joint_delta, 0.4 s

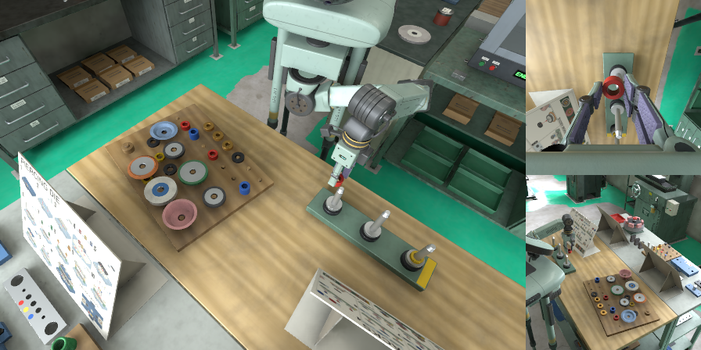R joints -88 112 58 104 58 112 79, 568 193 209, 0 -1 -100, -95 31 0, 35. Torso joints 584. Base. Camera 1059 138 835, -54 -17 -82, -37 93 5

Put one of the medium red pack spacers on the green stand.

R488505564363571507674487 B500500500
